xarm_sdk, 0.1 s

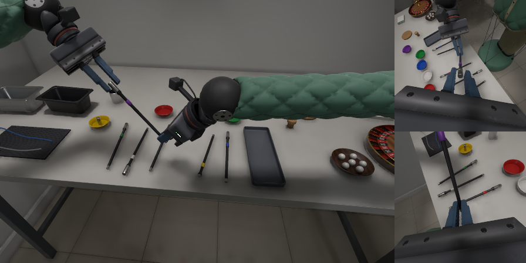R 534 209 96, 11 70 -71, 99 -16 0, 7. L 555 344 223, -10 -69 -72, -82 47 -32, 20. Camera 143 25 462, 75 18 -64, 24 -97 0
right.set_servo_cartesian([533.8, 209.4, 96.0, 180.0, -44.9, 81.1])
right.set_gripper_position(54)
left.set_servo_cartesian([554.8, 343.6, 223.2, -155.7, -37.9, -135.0])
left.set_gripper_position(152)

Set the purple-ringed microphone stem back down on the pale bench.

right.set_servo_cartesian([533.7, 209.4, 96.2, 179.9, -45.0, 81.1])
right.set_gripper_position(1)
left.set_servo_cartesian([554.2, 343.2, 223.5, -141.2, -23.0, -162.6])
